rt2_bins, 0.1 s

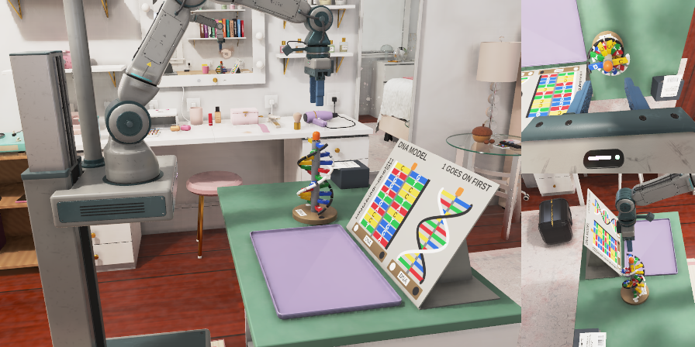R 592 41 1115, 0 1 -100, -4 100 1, 50. Base. Camera 259 -1268 1319, 12 95 -30, 99 -13 -2

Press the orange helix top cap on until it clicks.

1 128 128 128 128 128 128 139 128 128 128
